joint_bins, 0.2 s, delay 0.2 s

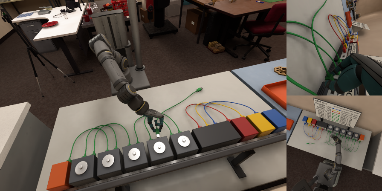R joints 31 31 44 90 21 34 -106, 591 115 64, 50 -5 -86, 11 99 0, 5, tips 13 26 104, 13 51 106, 6 38 53. Torso joints 389. Base. Camera 882 35 611, -68 9 -72, 22 97 -9

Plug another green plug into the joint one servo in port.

127 129 128 127 128 128 128 0 128 125 129 128 128 128 128 128 128 128 128 128 128
